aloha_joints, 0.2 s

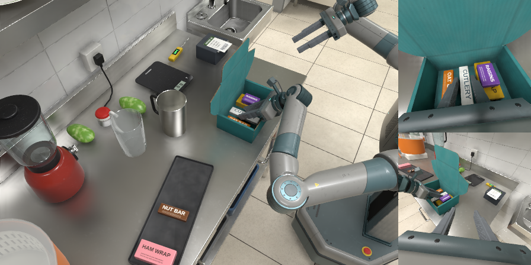R joints 85 38 -39 137 -107 100 55, 546 -116 206, 69 42 -59, 52 -86 0, 56. L joints 85 42 -73 127 -128 91 72, 653 159 29, 69 -9 -72, -13 -99 0, 38. Torso joints 546. Base. Camera 459 981 968, 27 -55 -79, -91 -42 -1
[1.478, 0.739, -1.280, 2.218, -2.239, 1.582, 1.260, 0.29, 1.482, 0.661, -0.678, 2.385, -1.871, 1.754, 0.960, 0.44, 0.546, 0.000, 0.000, 0.000]

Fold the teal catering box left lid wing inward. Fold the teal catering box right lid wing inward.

[1.557, 0.725, -1.229, 2.189, -2.138, 1.627, 1.231, 0.29, 1.469, 0.657, -0.679, 2.341, -1.852, 1.723, 0.880, 0.42, 0.546, 0.000, 0.000, 0.000]
